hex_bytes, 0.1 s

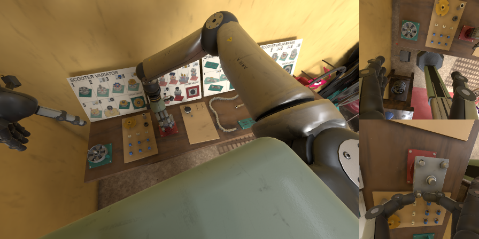R -110 603 407, 8 99 -10, 45 -13 -89, 12, tips 0 -16 129, 23 100 132, 0 14 130, -23 103 129. L -369 313 164, 0 100 0, 92 0 39, 126, tips 0 76 145, 23 -74 147, 0 -74 147, -23 -74 147. Base. Head -23 57. Camera 734, 0 84 54, 100 0 0

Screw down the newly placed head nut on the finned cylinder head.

8038008047FE8046E6F6880080D7F38008008008007E87ED800800800800800800800800800000800800800800800800800800800800800800800800800800800
